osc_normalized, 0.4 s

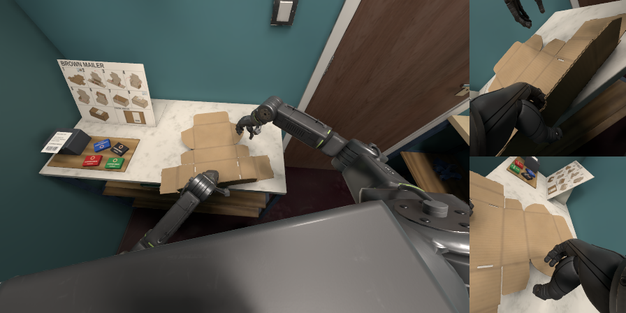R 540 -144 109, -8 -5 -100, 71 69 -9, 43, tips 13 12 104, 18 67 105, 3 67 105, -11 68 102, -23 69 91. L 368 26 18, -9 2 -100, -96 25 10, 43, tips 12 -12 104, 18 -67 105, 3 -67 105, -10 -68 102, -23 -70 92. Base. Camera 116 -13 670, 50 -10 -86, -19 -98 0

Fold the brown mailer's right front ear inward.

[0.333, 0.022, -0.016, -0.037, 0.057, -0.464, -0.07, 0.000, 0.000, 0.000, 0.000, 0.000, 0.000, 0.000, 0.000, 0.000, 0.000, 0.000, 0.000, 0.000, 0.000, 0.000, 0.000, 0.000, 0.000, 0.000, 0.000, 0.000, -0.22, 0.000, 0.000, 0.000, 0.000, 0.000, 0.000, 0.000, 0.000, 0.000, 0.000, 0.000, 0.000, 0.000, 0.000, 0.000, 0.000, 0.000, 0.000]
